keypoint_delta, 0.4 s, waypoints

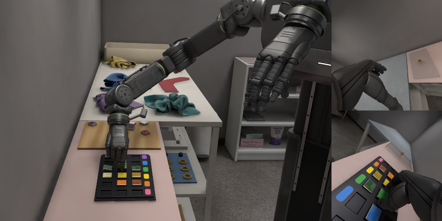R -103 491 927, 0 100 0, 10 0 -99, 13, tips 14 20 105, 13 54 106, 6 38 53, -8 35 47, -18 35 43. L 178 159 559, 0 100 0, 75 0 66, 81, tips 13 10 103, 18 -89 104, 3 -90 105, -11 -90 102, -24 -88 86. Base. Camera 519, 2 32 95, 100 -5 0

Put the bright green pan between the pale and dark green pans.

R500500498499500504501500496t500498500i500502500m500500500r500499501l500500500 L500500500500500500500500500 B500500500
